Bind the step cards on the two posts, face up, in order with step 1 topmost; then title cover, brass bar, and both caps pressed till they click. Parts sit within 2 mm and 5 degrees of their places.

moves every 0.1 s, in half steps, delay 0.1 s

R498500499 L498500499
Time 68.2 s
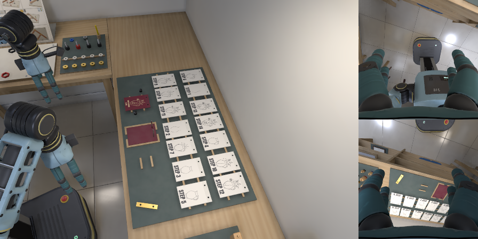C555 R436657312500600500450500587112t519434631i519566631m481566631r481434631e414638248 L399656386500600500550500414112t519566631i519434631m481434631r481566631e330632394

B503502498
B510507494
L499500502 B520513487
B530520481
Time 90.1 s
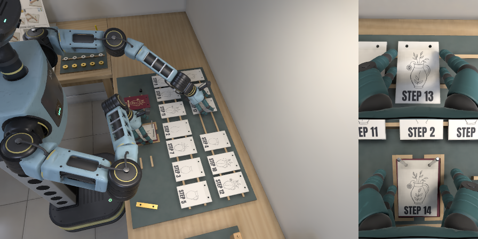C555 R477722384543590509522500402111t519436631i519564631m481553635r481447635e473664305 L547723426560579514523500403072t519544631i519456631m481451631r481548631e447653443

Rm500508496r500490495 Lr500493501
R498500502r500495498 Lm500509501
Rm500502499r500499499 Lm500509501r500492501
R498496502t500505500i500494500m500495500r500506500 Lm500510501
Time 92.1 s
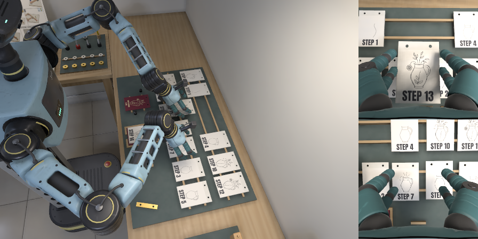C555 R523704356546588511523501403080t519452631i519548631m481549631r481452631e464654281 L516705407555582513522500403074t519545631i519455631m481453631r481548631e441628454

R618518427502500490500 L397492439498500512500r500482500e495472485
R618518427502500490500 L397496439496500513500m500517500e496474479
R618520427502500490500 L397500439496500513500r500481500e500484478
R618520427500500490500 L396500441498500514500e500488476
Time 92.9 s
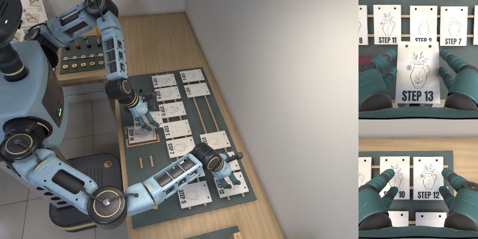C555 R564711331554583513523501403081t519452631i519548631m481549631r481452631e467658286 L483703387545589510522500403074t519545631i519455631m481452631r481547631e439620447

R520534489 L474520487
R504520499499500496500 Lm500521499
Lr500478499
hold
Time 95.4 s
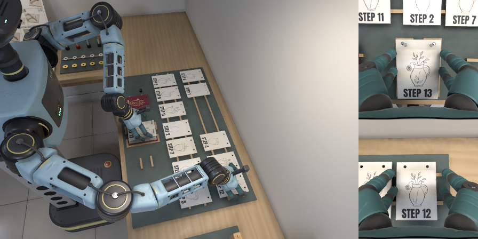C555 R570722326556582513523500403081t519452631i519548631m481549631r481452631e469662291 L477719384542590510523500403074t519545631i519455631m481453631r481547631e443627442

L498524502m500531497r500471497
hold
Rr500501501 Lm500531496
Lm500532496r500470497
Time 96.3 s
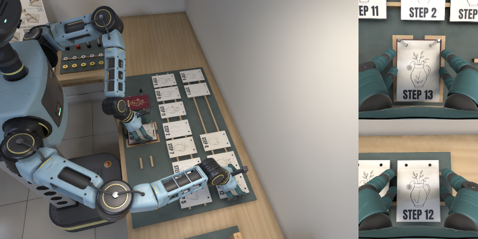C555 R570723326556582513523500403078t519452631i519547631m481549631r481451631e469663291 L477723384543590510523500403085t519551632i519450632m481453632r481548632e444630441

Rt500509500i500487500m500484500r500516500 Lm500505505r500496505
Lm500502503r500499503
Rt500495500i500509500m500497500r500503500 Lm500499501r500502501
Ri500511500r500504500 Lm500496500r500505500
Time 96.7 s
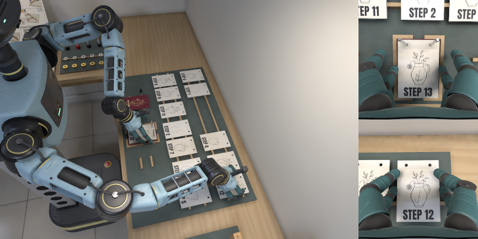C555 R569723326556582513523500403056t519462631i519534631m481547631r481452631e469663291 L477722384542590510523500403112t519564631i519436631m481452636r481549636e444630441

Rm500496500 Lm500493499r500506499
Rr500506500 Lm500490497r500508497
Rm500495500r500507500 Lm500489496r500509496
Lm500489496r500510496
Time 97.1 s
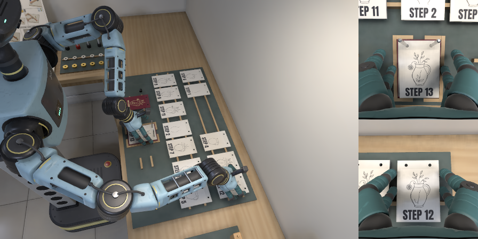C555 R570723326556582513523500403074t519455631i519545631m481548631r481451631e469663291 L477722384542590510523500403112t519564631i519436631m481446635r481555635e444630441

Rm500494501r500508501 Lm500491496r500509496
Rm500493501 Lm500495498r500505498
Rr500509501 Lm500498499r500502499
Rm500492501r500510501
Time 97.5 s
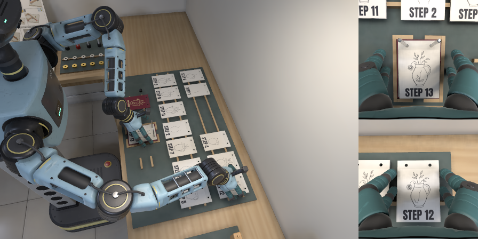C555 R570723326556582513523500403074t519455631i519545631m481548631r481452631e469663291 L477723384542590510523500403112t519564631i519436631m481436631r481564631e444630441

Rm500491501
R498498500r500511500 L498496500t500495500i500506500m500505500r500494500
R498480500m500490501 L498478500t500489500i500512500m500512500r500488500
R493456503r500512500 L498454502t500489500
R473432518m500489501r500512500 L499428504t500498500i500504501m500504501r500497501
R443424535m500488501 L503410509t500495500i500510501m500509501r500491501
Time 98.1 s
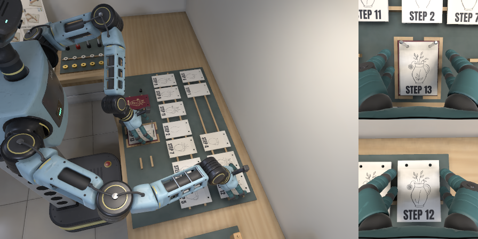C555 R569720326556582513523500403074t519455631i519545631m481549631r481453631e468662290 L477718384542590510523500403091t519554632i519446631m481446632r481554631e444629441

R412438554 L516410527t500499500i500502500m500501500r500499500
R391456566m500487500r500513500 L534422551500500498500t500495500i500507500m500507500r500493500e471462552
R379474574499500504500m500486500 L554450576501500494500t500499500i500498499m500499499r500501499
R375478578499500506500 L567474593501500492500t500497500i500503500m500502500r500498500
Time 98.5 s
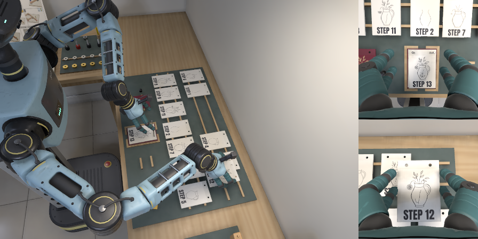C555 R555710335557581513523500403074t519455631i519545631m481548631r481453631e465658282 L481704389543590510523500403084t519551632i519451632m481451632r481550632e440621448

R375480580498500510500m500485500e492486486 L572492602504500490500t500501499i500497499m500497499r500502499
R375480580498500510500r500514501e500484498 L575498604504500489500
R375480578498500512500m500484500 L573500604504500489500
R373480577498500512500m500484499r500515500 L573502604502500488500
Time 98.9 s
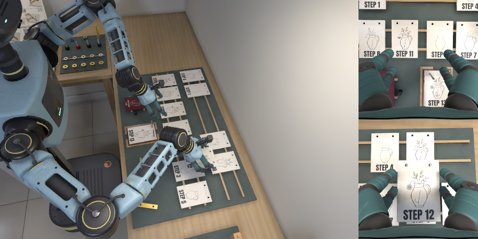C555 R535707348554584512522500403074t519455631i519545631m481548631r481453631e462655278 L493702405547587511523500403086t519552631i519450631m481449631r481551631e435621459

R373482579498500514500m500483499 L570508599502498488500
R373482579498500514500r500516500 L562518590502500486500
R375486580498500514500m500483499r500517500 L542532564504500489500
R375490580498500512500 L524538539504500490500e505520505
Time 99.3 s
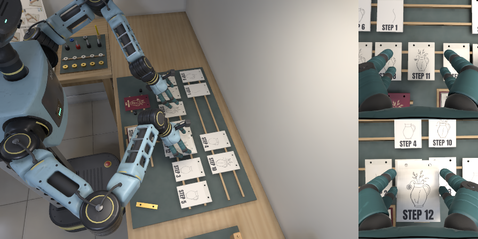C555 R514704361548587511522500402074t519455631i519545631m481547631r481452631e464654281 L505704421553584512523500403087t519552631i519449631m481448631r481551631e432624467

R373496579496498511500m500482500r500518500 L507530516
R373498579496498511500 L501516504
R375500578498498512500r500519500
R382502573498500512500m500481499r500519499e530500586
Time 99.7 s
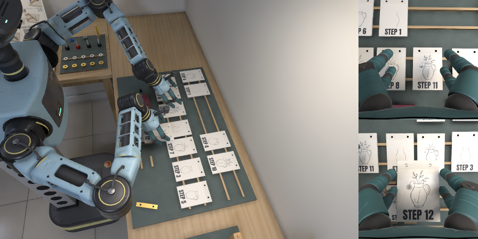C555 R493703374542590510523500403074t519455631i519545631m481547631r481452631e470654290 L507709425555582513523500403087t519552631i519449631m481448631r481551631e433626468

R405512559r500520499 L498500500
R432520541
R464520522m500480500r500521499
hold
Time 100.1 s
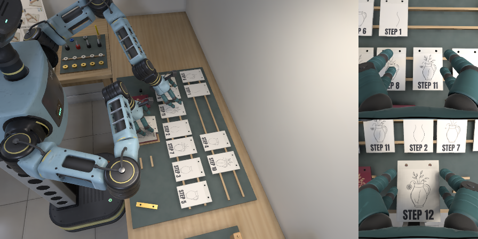C555 R478705383539592509522500403074t519455631i519545631m481547631r481453631e474655303 L507709425556582513523500403087t519552631i519449631m481448631r481551631e433626468

R494504501
Rm500479499r500522499
Rm500478499
Rr500522498
Rm500477499r500523498
hold
R501500496m500476499
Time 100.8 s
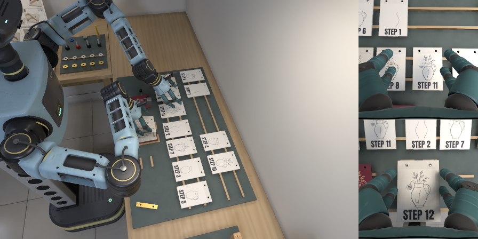C555 R477706384538592509523500403074t519455631i519545631m481548631r481453631e474656305 L507709425556582513523500403087t519552631i519449631m481448631r481551631e433626468

Rr500523498 L498498498
Rm500475498r500524498
hold
hold
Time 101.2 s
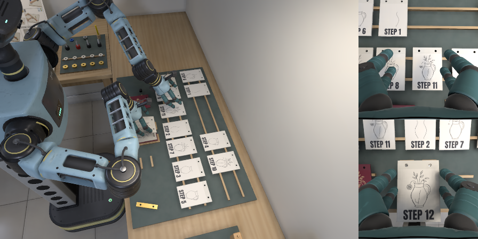C555 R477707384538592509523500403074t519455631i519545631m481547631r481453631e474656304 L507709424556582513523500403087t519552631i519449631m481448631r481551631e433626468

Rm500474498r500525498
hold
R496498499m500473498
R496500499
R494508499r500526498
R496524499m500472498
R496540499
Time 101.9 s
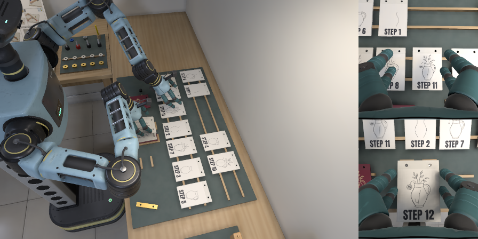C555 R477707384538592509523500403074t519455631i519545631m481547631r481453631e474656304 L507709424556582513523500403087t519552631i519449631m481448631r481551631e433626468

R498548500m500471498r500527498
R498552502m500471497
R498554500
R498550500m500470497r500528498
